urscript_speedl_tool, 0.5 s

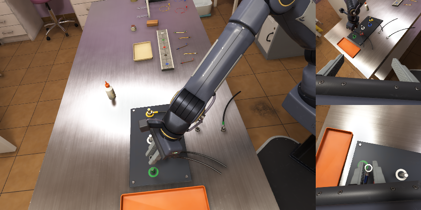R -83 575 259, -51 84 -20, -37 0 93, 19. L 356 346 134, -70 60 40, 68 36 64, 110. Camera 654, -8 78 63, 99 11 0

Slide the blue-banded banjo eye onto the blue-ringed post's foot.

speedl(in_tool([-0.077, 0.168, -0.056, 0.00, 0.00, 0.00]), a=5) # right
rq_move(255) # right
speedl(in_tool([0.001, 0.000, 0.000, 0.00, 0.00, 0.00]), a=5) # left
rq_move(0) # left
